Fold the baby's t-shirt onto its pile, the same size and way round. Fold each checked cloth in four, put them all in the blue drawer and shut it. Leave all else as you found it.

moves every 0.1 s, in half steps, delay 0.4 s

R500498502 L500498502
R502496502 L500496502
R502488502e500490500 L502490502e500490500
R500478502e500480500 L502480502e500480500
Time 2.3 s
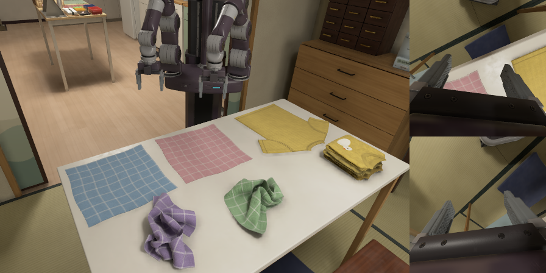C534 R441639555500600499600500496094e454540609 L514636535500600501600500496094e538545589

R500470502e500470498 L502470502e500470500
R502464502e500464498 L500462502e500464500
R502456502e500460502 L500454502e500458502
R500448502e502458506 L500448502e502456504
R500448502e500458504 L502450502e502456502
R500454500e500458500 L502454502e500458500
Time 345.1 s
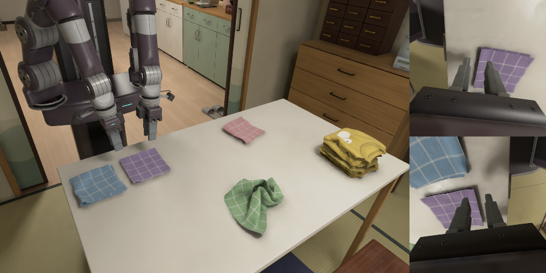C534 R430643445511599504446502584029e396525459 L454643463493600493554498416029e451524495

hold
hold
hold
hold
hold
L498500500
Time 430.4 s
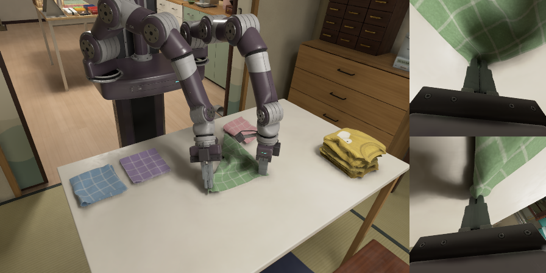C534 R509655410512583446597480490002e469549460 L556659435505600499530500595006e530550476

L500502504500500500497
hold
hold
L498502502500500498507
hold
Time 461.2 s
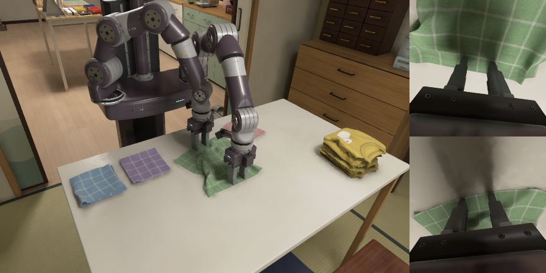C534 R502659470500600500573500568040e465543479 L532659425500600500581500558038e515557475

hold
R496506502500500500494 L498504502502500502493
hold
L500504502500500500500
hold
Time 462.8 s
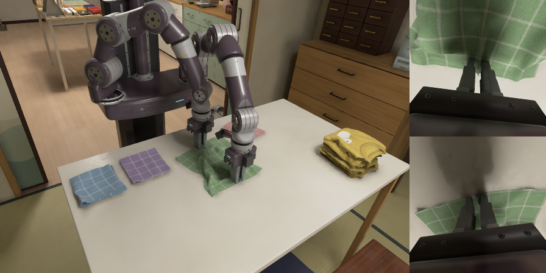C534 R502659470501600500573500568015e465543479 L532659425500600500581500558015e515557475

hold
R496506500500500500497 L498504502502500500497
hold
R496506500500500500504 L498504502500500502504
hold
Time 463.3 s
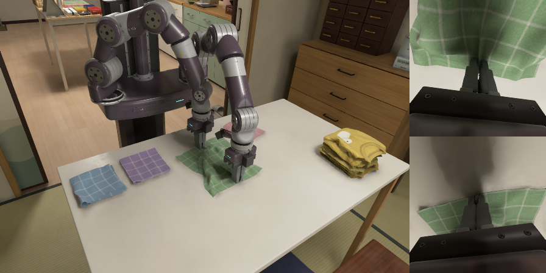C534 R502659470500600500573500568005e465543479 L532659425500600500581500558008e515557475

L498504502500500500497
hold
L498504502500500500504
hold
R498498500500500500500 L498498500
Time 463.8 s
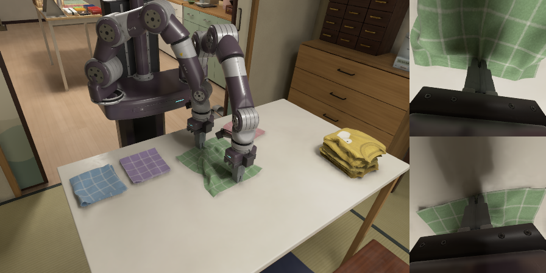C534 R502659470501600500573499568003e465543479 L532659425499600500581501558003e516558475

hold
R500500500
hold
hold
R498500502
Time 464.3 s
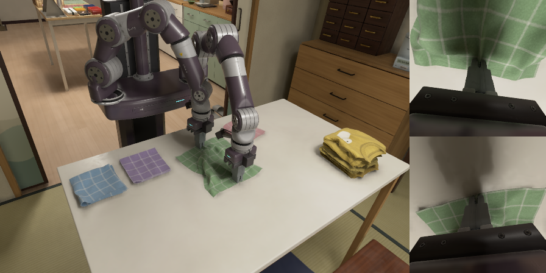C534 R502659470501600500573499568004e465543479 L532659425500600500581500558003e515557475

R498500502500500500495 L500498502500500500495
R500494504 L502494502498500498500
R504484506500502500500 L504486504
R508472508500504500500 L508472506496502496500
R512460512500506500500 L512458508494502496500
R518448516500508500500 L516446510492502494500
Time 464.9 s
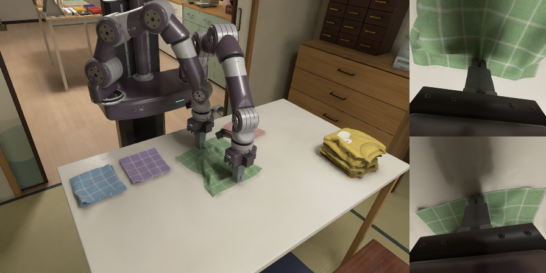C534 R502659470501600500573499568003e465543479 L532659425500600500581500558002e515557475

R520440518500510500500 L520438512490502492500
R520434520500510500500 L522434512490502492500
R520432522500510500500 L522432512490502492500
R522434520500510500500 L522434512490504492500
R522436518500510500500 L520436512490504494500
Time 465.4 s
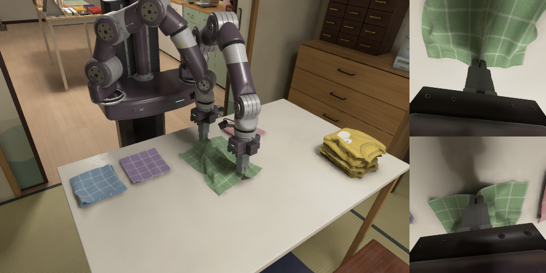C534 R506649473501600500577499564003e462539482 L536649427504600493582501557002e515549480

R518442516500510500500 L518442510492502494500
R516450516500508500500 L516448508494502494500
R512464512500506500500 L510460506494502496500
R508476506500504500500 L506474506
R502488504 L504488504498500498500
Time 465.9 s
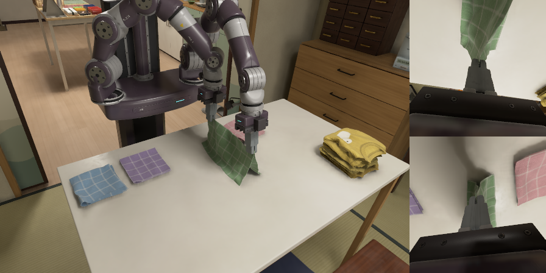C534 R512630479501600500583499556003e456531486 L543630430510598482584501555002e514535493

hold
L498498500
hold
hold
hold
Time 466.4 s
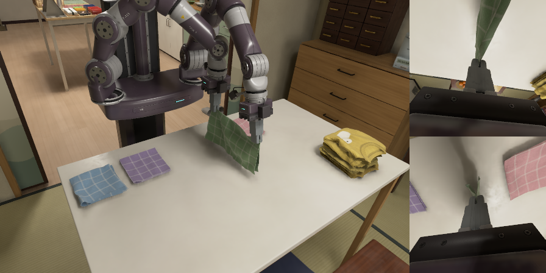C534 R514624481501600500584500554003e456529487 L545624431512597479584501554002e513531496

hold
R498498500
hold
hold
hold
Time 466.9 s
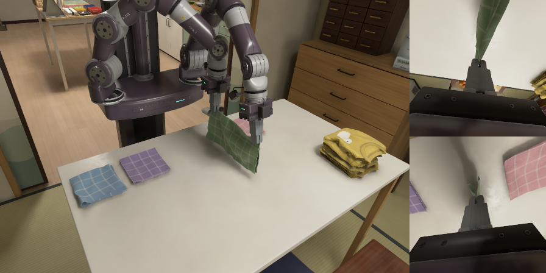C534 R514624481501600500584500554003e456529487 L545624431513597479584501554002e513531496

hold
hold
hold
hold
hold
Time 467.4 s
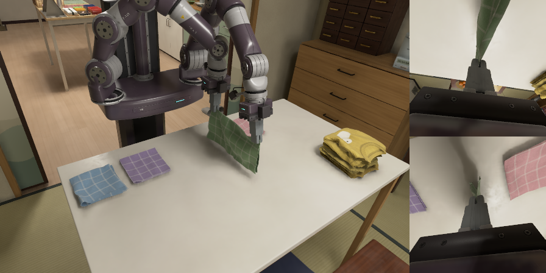C534 R514624481501600500584500554003e456529487 L545624431512597479584501554002e513531496

hold
hold
hold
hold
hold
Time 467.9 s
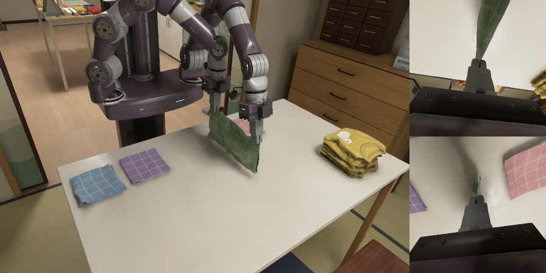C534 R514624481501600500584500554003e456529487 L545624431512597479584501554002e513531496

hold
hold
R500500502 L500498504
R502500504 L502500506
R506502508 L506502508
R508504508502500500500 L508504508
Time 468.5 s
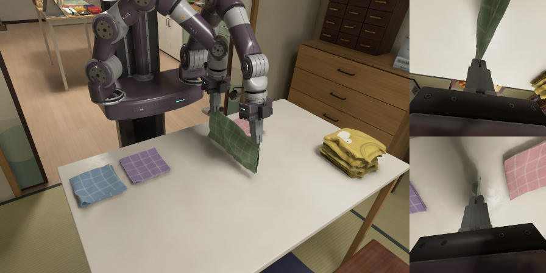C534 R514624481501600500584500554003e456529487 L545624431512597479584501554002e513531496

R506504506 L506504508502502498500
R502504504 L502504506
R498506502 L498504502
R494508498 L492506498500500498500
R488508494502502498500 L488508494500500496500
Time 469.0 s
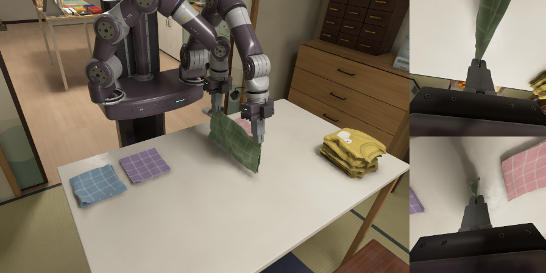C534 R516625482500600500584499554003e457530488 L546625433513597479584501554002e514531497

R482510492502502496500 L484510490500500496500
R480512490502500496500 L480510488500500496500
R478510488 L478510488500500496500
R478510488502500496500 L478510488500500496500
R478512490 L478512488502500496500
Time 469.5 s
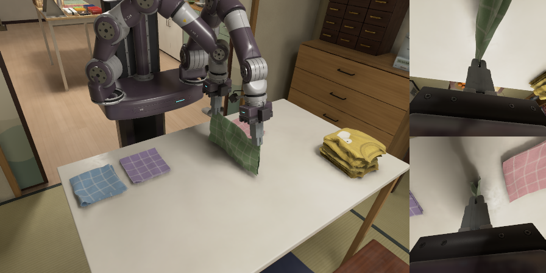C534 R514628481502600502585498553003e457531487 L545628432515597480584498554002e513532495

R478510488502500496500 L478512490502500496500
R480510488 L478510490502500496500
R480510488502500496500 L478510488
R478510488502500496500 L478510488502502496500
R476512488502500496500 L478510488502502496500
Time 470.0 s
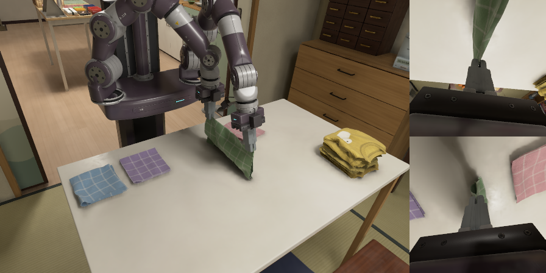C534 R509631478505600503584494553003e454530485 L540631429518597481584494554002e511534492

R476514488502500496500 L476512486502500496500
R478514488504500496500 L476516486502500494500
R476518486504502494500 L476518488504500494500
R476522486504502494500 L476522486504500494500
R474524488504500494500 L474524486502500492500
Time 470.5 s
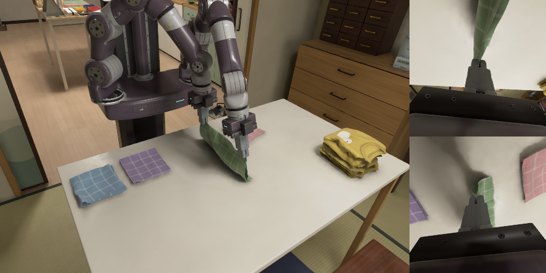C534 R504634474508600505584490553003e451529483 L534634425521596483584491553002e508537488

R476524488504500492500 L474524486502500492500
R476524486504500492500 L474526488502500492500
R476524486504500492500 L476524488504502492500
R476524488504500492500 L478524488504502492500
R476524488504500492500 L476524486502500492500
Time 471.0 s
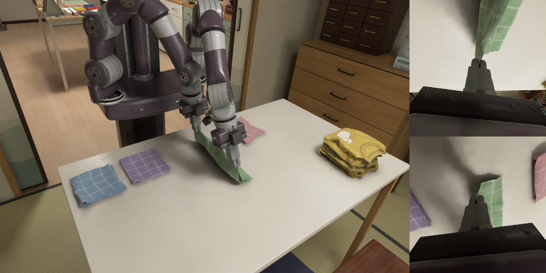C534 R497641470515598510583482552003e448530479 L527641421528595487583483553002e502543481

R478522488506500492500 L476522486502500492500
R478522488506500492500 L476522486504500492500
R476524486504500492500 L476524486506500490500
R476524486504500490500 L476524486504502490500
R478522488506500490500 L476522488504502490500
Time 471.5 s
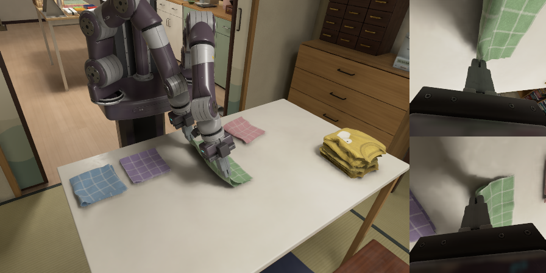C534 R491648466521597514582475552003e446533476 L522648417535593489582475552002e498549477

R480518490504500492500 L478520490504500492500
R482516492504500494500 L482516492502500494500
R488512494502500496500 L488512494502500494500
R494506496502500498500 L492508496
R496502500
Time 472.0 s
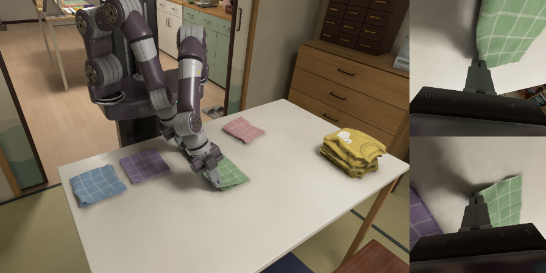C534 R485655462529594519579465550003e441539472 L515654413543590493579466550002e492558471

hold
hold
R500498502500500498500
hold
L502498502
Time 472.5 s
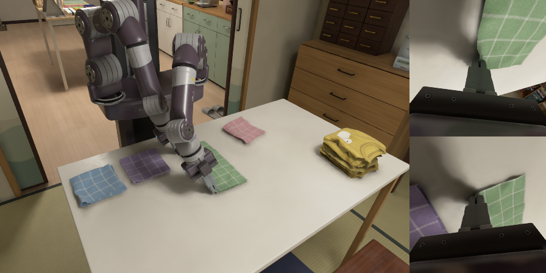C534 R482657460531593521578462549003e439542470 L513657412546589495578463550002e489564469

hold
hold
hold
R498498500498500502510 L498498502500500500510
R496498500498500502514 L496498500498500502514
R494496498498500504500 L494496498498500504500
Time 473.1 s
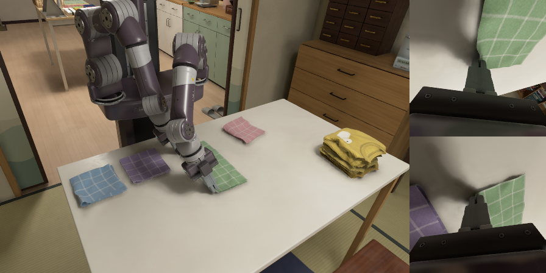C534 R482657460532592521578462549003e439542470 L513657412546589495578463550002e489563469

R490496496496500506500 L492496496498500504500
R488496494496500506500 L488494494496500506500
R486494492496500506504 L484494492494500508504
R482494492494500510500 L482492490494500510500
R480494490492500512500 L482492490492500510500
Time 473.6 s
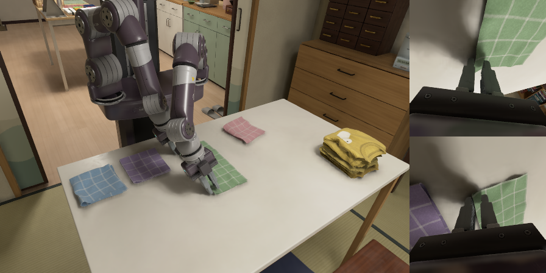C534 R481657460530594519579465550017e439542470 L512657411544590494579465550016e489563469

R482490492492500512500 L486490492492500510500
R486488494492500512504 L488486494492500512504
R492478498490500514500 L492476496490500516500
R496466500490500518500 L496464500490500518500
R500460500490500518500 L498458502490500516500
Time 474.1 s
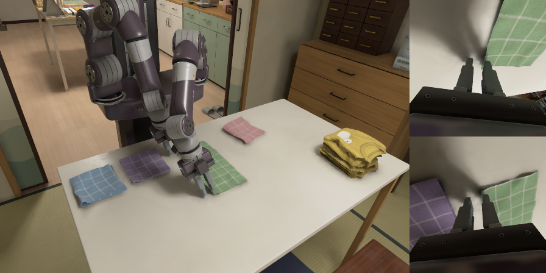C534 R477655457522597514582474551021e440538469 L507655408537592489581474552020e489561470

R500462500490500514503 L500458502492500512503
R498470500494498510500 L504468504494502510500
R498478500496494506500 L508476508496506506500
R500484500496490504500 L516480512500510504500
R502484500498486502503 L520482516502514504503
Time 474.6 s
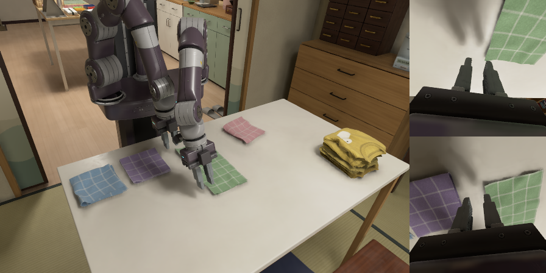C534 R475647456508599506584490553028e443530471 L506647407524595480584490554027e492553474

R502486500498482502500 L524484522502518504500
R502486500498480502500 L530484526502520504500
R504486498496476502500 L532484528502524504500
R504488498496474502500 L534486530504526504500
R504490498498472500500 L536486530504528504500
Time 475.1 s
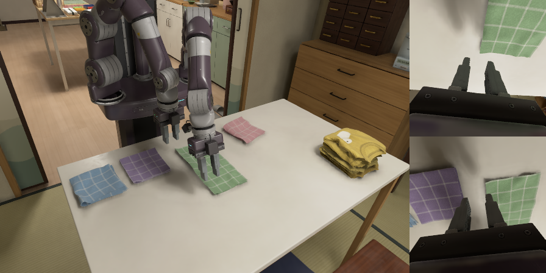C534 R475642456504600503579495561031e441527474 L510642410516596477589496546030e496546478

R504490496498470500503 L534488530506530502503
R504492496498468500500 L534490530506532502500
R504492498498468498500 L532492530506532502500
R504494496498470498500 L528492530506530500500
R504494496498470500503 L524494528506530500503
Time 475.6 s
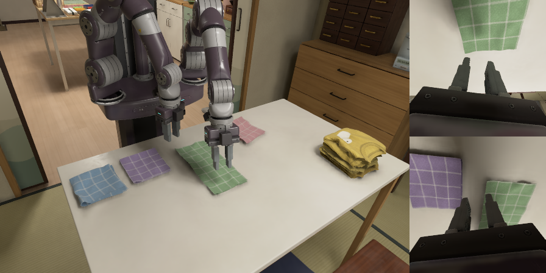C534 R476639455502600501562498578031e440526476 L519638417506597477597499523030e503541484

R504496496498470500500 L520496524504530500500
R506498494500472498500 L514496520504528500500
R510500492500472498500 L506498520504528498500
R512500490500472498500 L502500520504530498500
R516502488500470498500 L498504524504532498500
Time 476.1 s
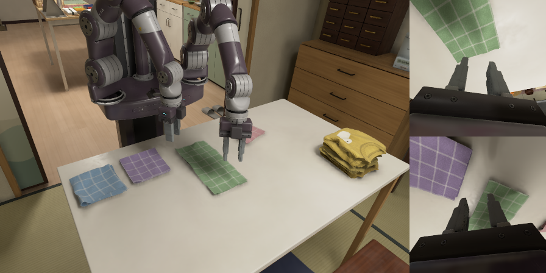C534 R478638453502600499536500593037e440525476 L527637425499598481600500493036e510538487

R520502482500468498504 L494506530504532498504
R524504478500466498500 L490506534504534498500
R528506476500464496500 L488506538504536498500
R530508476500464496500 L486508540504536498500
R530506474500464496500 L486508540504534498500
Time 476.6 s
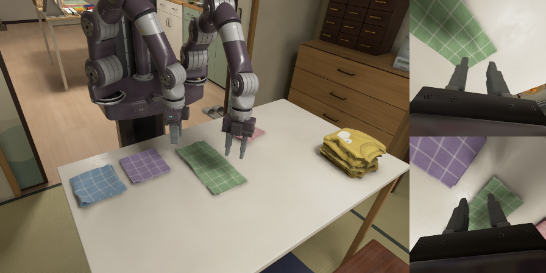C534 R481638450504600500509499600037e442526474 L528637430495599485594500465036e512538489

R530506472500466496500 L486508538504534498500
R530506474500468496503 L484508538504532498503
R528506476500470498500 L484508536502530498500
R526506478500474498500 L486508534502526498500
R522506480500478498500 L488506528502522498500
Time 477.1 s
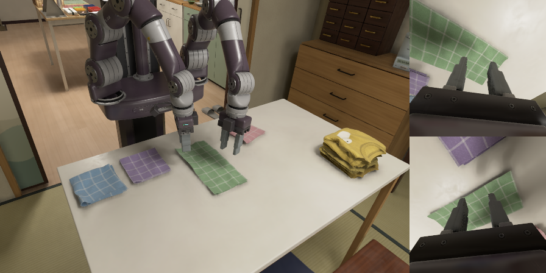C534 R490640443506600503475499597041e447531468 L525640441493599490577500436040e512535492

R518504484500482496500 L488504524502518498500
R512502490500488498500 L490502516502512498500
R508500494498492498500 L494502512502508500500
L496500506500504500500
hold
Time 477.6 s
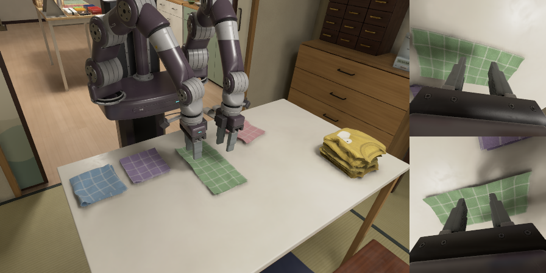C534 R497642436506600505451499587044e453536463 L521642449493600494558500419043e510533495

R498498502500500500500 L498498502500500500500
hold
R500500500 L500500500
R500506500 L500506500
R498514500 L498514500
R498524502 L498524500
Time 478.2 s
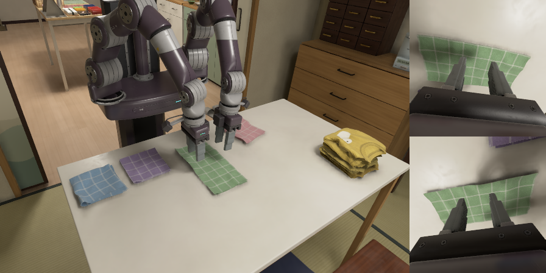C534 R498642435507600505446500584044e454537462 L520643451493600495554500416043e509532496

R498534502500500500503 L498532498500500500503
R500538500 L496538498
R498540500 L496540498
R498534502 L498534500
R498526502 L498526500
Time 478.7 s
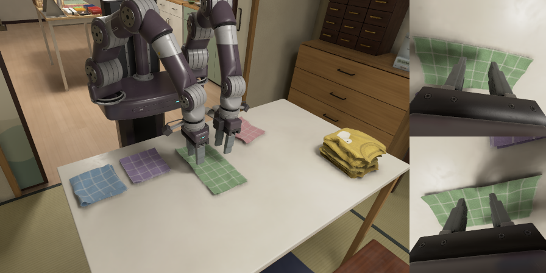C534 R498647435507600505447499585044e455539461 L520647451493600495554500416045e510534494

R500518502 L498518502
R500514502 L498514502
R498512502 L500512502
R498510500 L500508500
R498506500500500500497 L498506500500500500497
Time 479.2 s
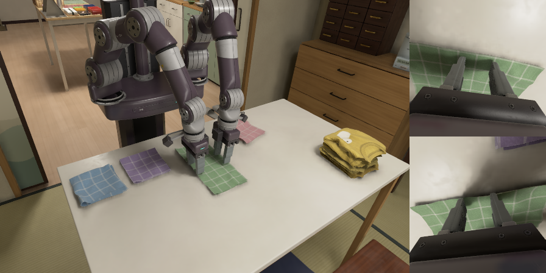C534 R498656434507600505446499584047e459545458 L520657450493600496554500416046e512541488

R500504502 L498504502500500500509
hold
hold
hold
hold
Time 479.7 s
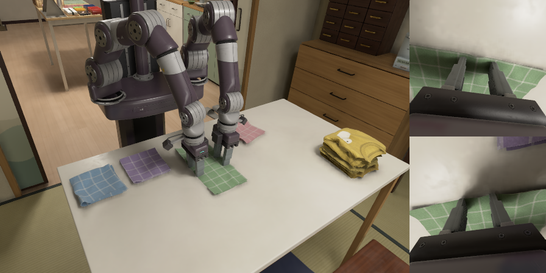C534 R499659434507600505447500585044e460547457 L520659450493600496554500416044e512543487

R498502502502500500503
R498502502502500500495 L498504502498500500493
hold
L500504500
hold
R498504502500500500492 L500504500500500500492
hold
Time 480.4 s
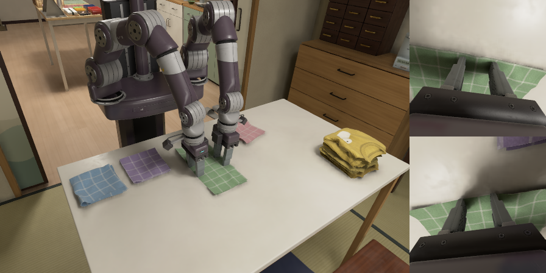C534 R499659434507600505447500585045e460547457 L520659450493600495554500416038e512543487

R498502502
hold
R498502502502500502493 L498504502498500500493
hold
hold
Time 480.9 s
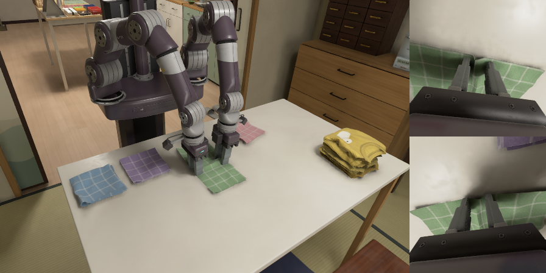C534 R499659434508600504447500585031e460547457 L520659450493600496554500416031e512543487

R498504502500500500500
R498504502500500500493 L498504502500500500493
hold
hold
hold
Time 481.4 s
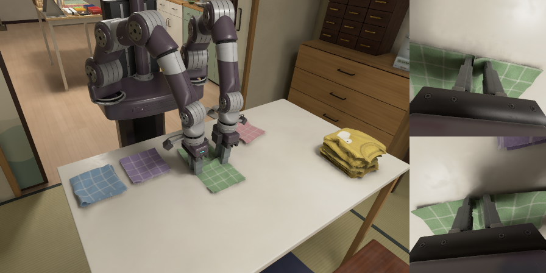C534 R499659434507600505447500585024e460547457 L520659450493600495554500416024e512542487

R498502502502500500493 L500504500500500500493
hold
hold
hold
R498504502500500502497 L498504502500500500494
hold
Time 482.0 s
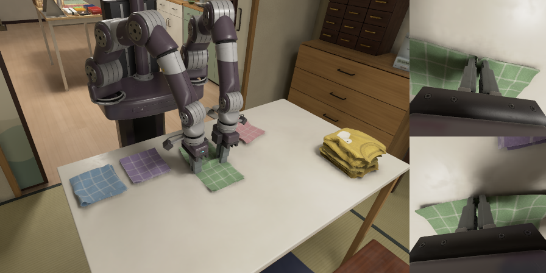C534 R499659434507600505447500585010e460547457 L520659450493600495554500416012e512543487

hold
hold
L500504502500500500495
hold
hold
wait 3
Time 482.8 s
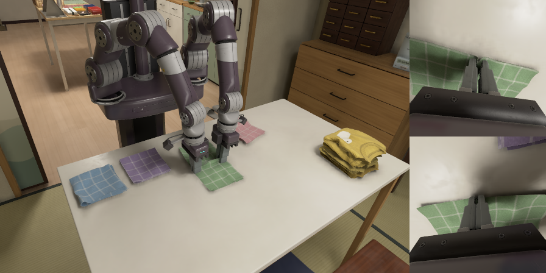C534 R499659434507600505447500585005e460547457 L520659450493600496554500416010e512543487

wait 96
R498496502500500500500 L500498500498500500500
R500486500498500498500 L500488498
R502472496496500498500 L502472496496500498500
R502458494496500498500 L502458496496500496500
R504446494494500496500 L504448494494500496500
R506440490492500496500 L506440490494500496500
R506438490494500496500 L506436490494500496500
R506436490494500496500 L506436490494500496500
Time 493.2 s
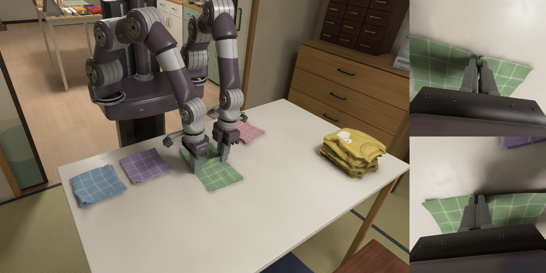C534 R499654433508600503447502585005e458544459 L521654449494600493554497416010e511539490

R506436490492500496500 L506438490492500494500
R508438490492500496500 L506438490492500494500
R506446492494500496500 L504446492494500496500
R504454492496500496500 L504454492496500498500
R502468494 L504466494498500498500
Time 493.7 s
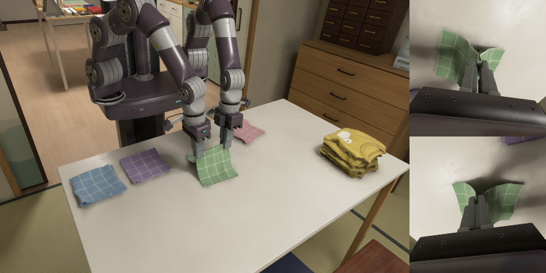C534 R501639431512599497447509584005e453536463 L522639447498599487554490416010e509531497

R502480498498500500500 L502478496498500498500
R500490500498500500500
L500496502
hold
R500498500
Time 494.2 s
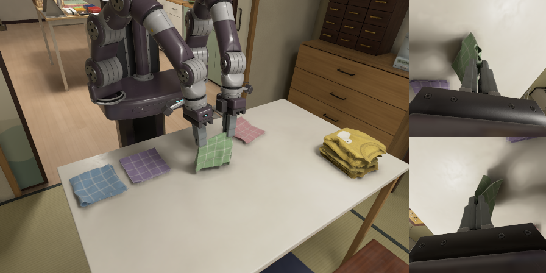C534 R502626428515599493447514584005e448530466 L524627444501599483553485417010e506525504

hold
hold
hold
hold
R500500502 L496500500
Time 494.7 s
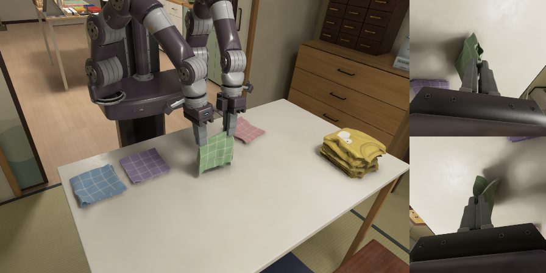C534 R502626428515599492447515584005e448530467 L524626444501598482553484417010e506525505

hold
hold
R498498502 L500498502
hold
hold
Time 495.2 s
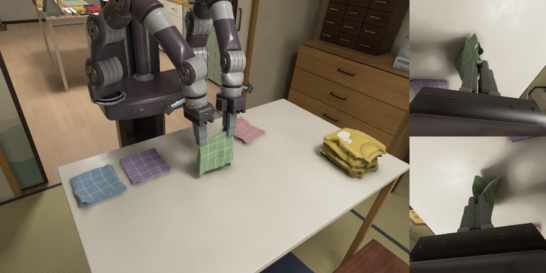C534 R503626428515599492447515584005e448530467 L523626444501598482553484417010e506525504

hold
hold
hold
hold
hold
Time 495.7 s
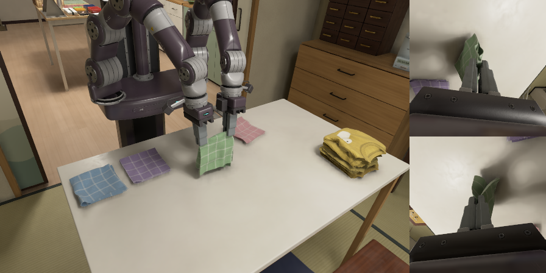C534 R503626428515599492447515584005e448530467 L524626444501598482553484417010e506525504

hold
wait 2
R502498498496500498500 L500498498496500498500
R506498492492500494500 L504498492492500496500
R508498486488500490500 L508496486488500492500
R510498480484500488500 L512496480484500488500
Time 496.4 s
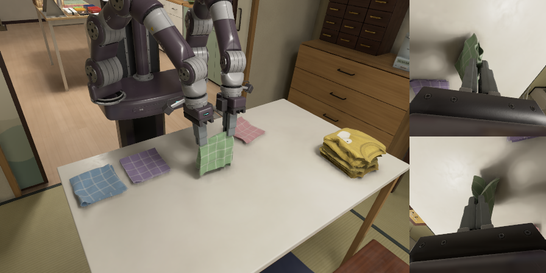C534 R503626428515599492447515584005e448530467 L524626444501598482553484417010e506525504

R514498474480500488500 L516498476480500486500
R518498472478500486500 L518498474478500486500
R518496472478500484500 L518496472476500486500
R518496472478500484500 L518496472476500484500
R516496472478500484500 L516494474478500486500
